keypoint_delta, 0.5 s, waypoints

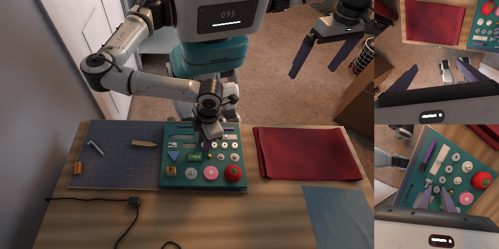R 58 660 363, 0 100 0, 34 0 -94, 29. L 393 453 510, 0 100 0, -97 0 -23, 128. Camera 702, 0 83 56, 100 0 0

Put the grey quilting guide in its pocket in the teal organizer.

R480475500507499489494499512 L500500500
